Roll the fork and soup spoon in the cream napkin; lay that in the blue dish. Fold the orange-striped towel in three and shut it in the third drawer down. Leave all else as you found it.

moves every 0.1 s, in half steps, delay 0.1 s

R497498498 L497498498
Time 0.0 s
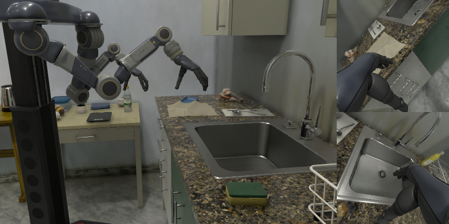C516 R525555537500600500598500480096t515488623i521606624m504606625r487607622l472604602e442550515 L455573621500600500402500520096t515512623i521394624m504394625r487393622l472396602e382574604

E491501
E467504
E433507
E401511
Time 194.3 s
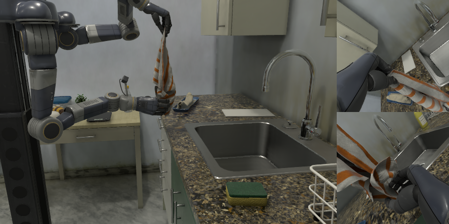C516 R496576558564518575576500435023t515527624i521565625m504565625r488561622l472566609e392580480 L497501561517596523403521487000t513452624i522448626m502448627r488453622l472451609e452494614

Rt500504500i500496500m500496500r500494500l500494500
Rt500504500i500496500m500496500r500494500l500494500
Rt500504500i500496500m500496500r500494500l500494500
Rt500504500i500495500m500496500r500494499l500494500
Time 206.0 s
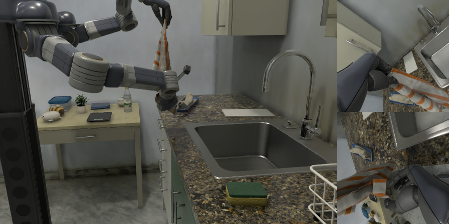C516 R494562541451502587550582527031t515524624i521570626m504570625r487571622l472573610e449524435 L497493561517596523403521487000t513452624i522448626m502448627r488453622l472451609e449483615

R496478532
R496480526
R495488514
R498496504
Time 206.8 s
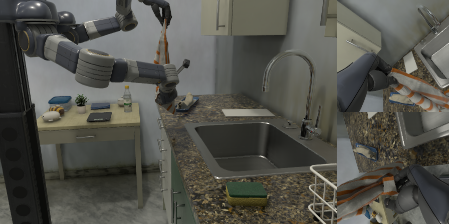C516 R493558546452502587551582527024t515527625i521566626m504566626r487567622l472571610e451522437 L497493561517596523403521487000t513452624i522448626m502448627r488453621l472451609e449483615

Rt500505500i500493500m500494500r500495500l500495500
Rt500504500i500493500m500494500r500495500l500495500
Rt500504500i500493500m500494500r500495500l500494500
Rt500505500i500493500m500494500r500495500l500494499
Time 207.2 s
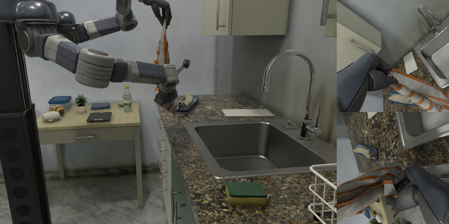C516 R493558546452502587551582526011t515532625i521558626m504559626r487561622l472565610e451522437 L497493561517596523403521487000t513452624i522448626m502448627r488453622l472451609e449483615

Rt500505500i500493500m500494500r500495500l500494499
Rt500505500i500492499m500494500r500495500l500494500
Rt500505500i500493498m500494500r500495500
Rt500505500m500494500r500495500l501495500
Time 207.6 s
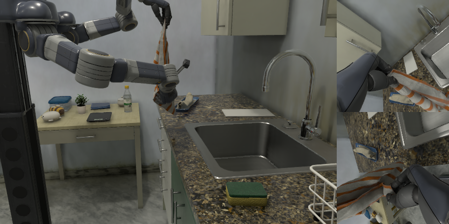C516 R493558546452502587551582526000t515536625i521550625m504552626r487555622l472557609e451522437 L497493561517596523403521487000t513452624i522448626m502448627r488453622l472451609e449483615

Rt500505499i500498499m500496499r500494500l501494500
Rt501517494i499491497m500494497r500494500l500493500
Rt503530487i498485493m501491494
Rt505539481i497480490m501488493
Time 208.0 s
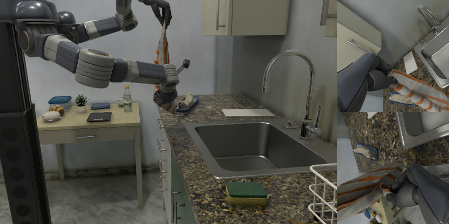C516 R493558546452502587551582526000t515539625i522549625m504548625r487548622l472550609e451522437 L497493561517596523403521487000t513452624i522448626m502448627r488453622l472451609e449483615

Rt505535482
Rt505533483
Rm502493496
hold
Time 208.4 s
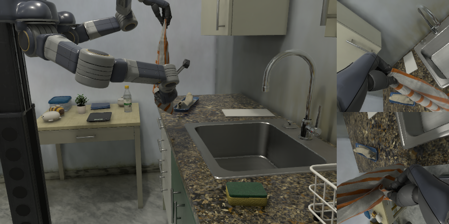C516 R493558546452502587551582527000t515542624i522550626m502547624r487547622l472549609e451522437 L497493561517596523403521487000t513452624i522448626m502448627r488453621l472451609e449483615

hold
hold
hold
hold
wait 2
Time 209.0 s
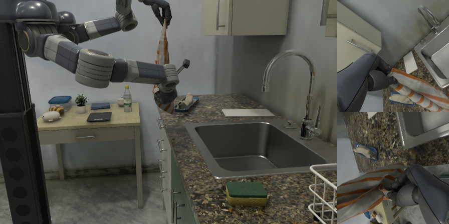C516 R493558546452502587551582527000t515542624i522550626m502547624r487547622l472549609e451522437 L497493561517596523403521487000t513452624i522448626m502448627r488453621l472451609e449483615

hold
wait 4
R496498502e496516502
Re490540505
Re485556509
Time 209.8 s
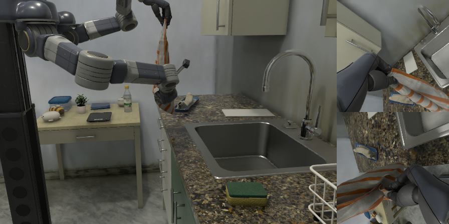C516 R493558546451502587551582527000t515542624i522550626m502547624r487547622l472549609e450526437 L497493561517596523403521487000t513452624i522448626m502448627r488453622l472451609e449483615

Re483560513
Re483562519
Re482562525
R496498496498500496500e483554523 L496502506498500500500
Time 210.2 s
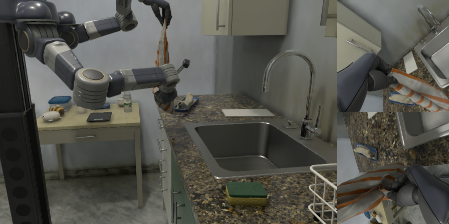C516 R493558546452502587551582526000t515542624i522550626m502547624r487547622l472549609e446540441 L497493561517596523403521487000t513452624i522448626m502448627r488453621l472451609e448483615

R495494480491498483500e482528503 L489510521490502501500e486506537
R494490466486498473500 L482516535482504501500e474510563
R492488461484496469500 L479518541480504499500e468514570
R490488461484496469500 L479522541478502501500e466522568
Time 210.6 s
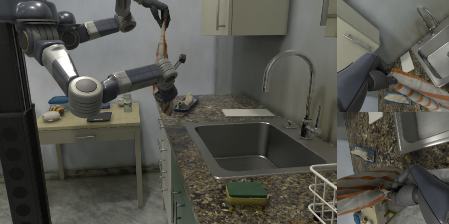C516 R493558540452518586564574520000t515542624i522550626m502547624r487547622l472549609e442541438 L495496566518598512403519487000t513452624i522448626m502448627r488453621l472451609e444485626

R492488459484496469500 L480526539478502501500e466534564
R492488459482496469500 L480530535478504501500e462538562
R492486461484494469500 L482534533478504501500e456538561
R492484463484494469500 L480538535480504501500e457548555
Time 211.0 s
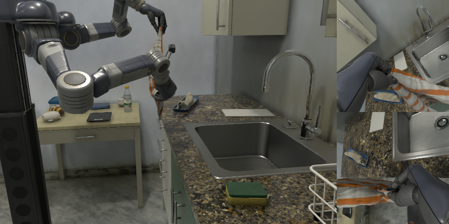C516 R492556530456539581579559514000t514542624i522550626m502547624r487547622l472549609e437536431 L491503573517598495402517486000t513452624i522448626m502448627r488453622l472451609e435492640

R492482467484496469500 L480542533480504501500
R492482469484496469500 L482544531478502501500
R492482469484496469500 L482546529478502501500
R494480472484496469500 L482552525480504501500
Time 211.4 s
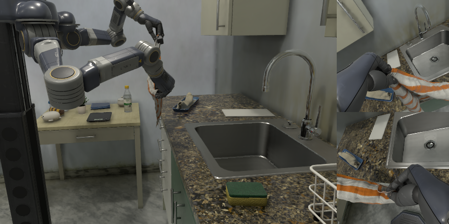C516 R491553523465559573591541510000t514542624i522550626m502547624r487547622l472549609e433532425 L487513579517596479402514486000t513452624i522448626m502448627r488453622l472451609e426508649

R494478474484496469500 L485554523480504501500
R495476476484496469500 L485556523478502501500e449598509
R497476480484496469500 L487560519478502501500e446602501
R497478484484496469500 L489562515478504499500e438590496
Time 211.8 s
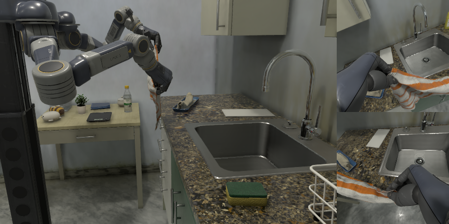C516 R491549517479574564598519509000t514543624i522550626m502547624r487547622l472549609e429528421 L484525584516591463402511487000t513452624i522448626m502447627r488453622l472451609e414529651

R497480488484496469500 L491564513480504499500e437586488
R497480488484496469500 L491566511480502501500e437586478
R499478490484496469500 L491568509478502501500e436582470
R498480492488496473500 L493558510482502501500
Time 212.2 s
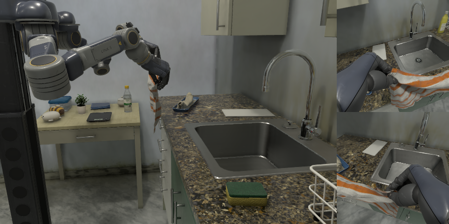C516 R492545514496584553599497512000t514543624i522550626m502547624r487547622l472549609e427525419 L483540585515584448401509487000t513452624i522448626m502447627r488453622l472451609e400547647

R498488496493498486500m503492496 L496532506490502499500
hold
hold
hold
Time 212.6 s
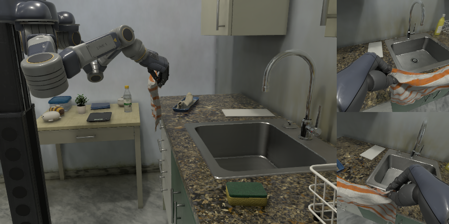C516 R492543514501586551599491513000t516543624i523550626m508549626r487547622l472549609e426524418 L483544586514582444401509488000t513452624i522448626m502447628r488453622l472451609e396552645

hold
hold
hold
hold
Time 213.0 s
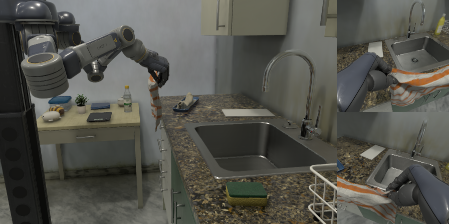C516 R492543514501586551599491513000t516543624i523551626m508549626r487547622l472549609e426524418 L483544586514582444401509488000t513452624i522448626m502447628r488453622l472451609e396552645

hold
hold
hold
hold
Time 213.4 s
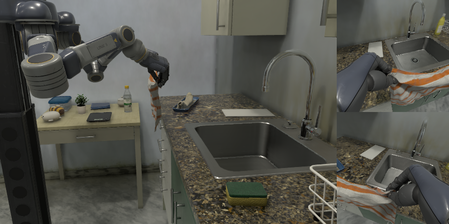C516 R492544514501586551599491513000t516543624i523551626m508549626r487547622l472549609e426524418 L483544586514582444401509488000t513452624i522448626m502447628r488453622l472451609e396552645

hold
hold
hold
hold
